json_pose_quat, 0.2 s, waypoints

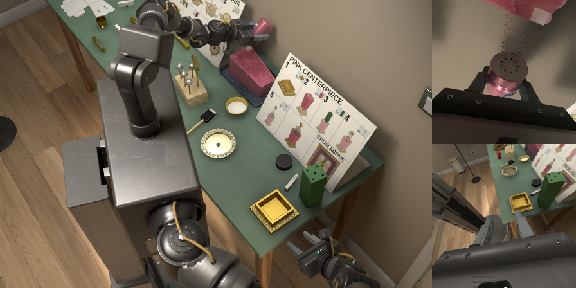R 374 -170 271, -26 78 -57, 95 31 0, 45. L 538 723 197, 92 16 -37, -17 98 0, 58. Base. Camera 91 -679 1565, 9 56 -82, 97 -24 -6
{"right": {"position": [0.374, -0.170, 0.271], "rotation": [0.377, -0.518, -0.717, -0.275], "gripper": 0.045}, "left": {"position": [0.538, 0.723, 0.197], "rotation": [0.560, -0.072, 0.824, 0.048], "gripper": 0.058}, "base": [0.000, 0.000, 0.000]}

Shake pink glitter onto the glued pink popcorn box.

{"left": {"position": [0.534, 0.734, 0.198], "rotation": [0.563, -0.071, 0.822, 0.051], "gripper": 0.048}}
